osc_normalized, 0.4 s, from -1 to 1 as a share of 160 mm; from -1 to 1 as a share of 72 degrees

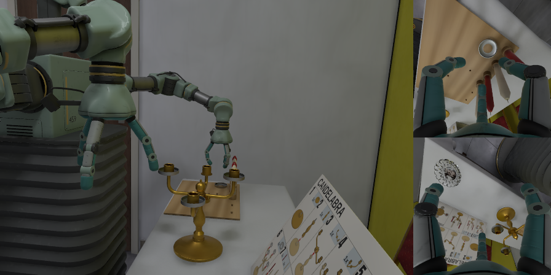R 329 -328 309, 0 0 -100, 0 100 0, 142, tips 0 -82 147, 71 41 147, -71 41 147. L 493 471 126, -1 -1 -100, 48 88 -1, 69, tips 0 42 146, 37 -21 147, -37 -21 146. Base. Camera 551 -845 464, -9 98 -17, 99 10 4

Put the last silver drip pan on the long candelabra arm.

[0.000, 0.000, 0.000, 0.000, 0.000, 0.000, -1.00, 0.000, 0.000, 0.000, 0.000, 0.000, 0.000, 0.000, 0.000, 0.000, 0.014, 0.064, -0.261, -0.004, -0.003, 0.006, 0.02, 0.000, 0.000, 0.000, 0.000, 0.000, 0.000, 0.000, 0.000, 0.000, 0.000, 0.000, 0.000]
